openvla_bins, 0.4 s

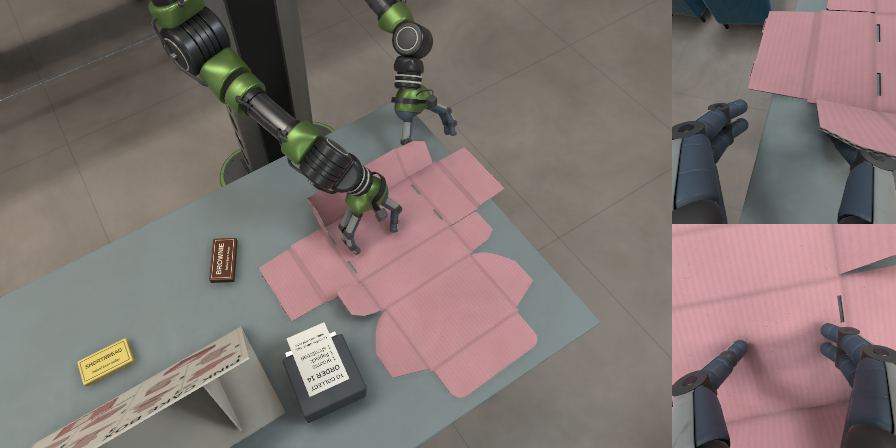R 81 26 1105, 17 74 65, -89 40 -23, 80, tips 0 -50 145, 12 48 147, -12 48 146. L 233 -194 1216, 53 73 44, -76 63 -15, 79, tips 0 49 145, 12 -48 146, -12 -48 146. Base. Camera 1004, -4 -48 -87

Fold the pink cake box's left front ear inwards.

128 128 128 128 128 128 132 128 128 128 128 128 128 128 127 128 137 144 104 136 113 149 161 128 128 128 128 128 128 128 128 128 128 128 128
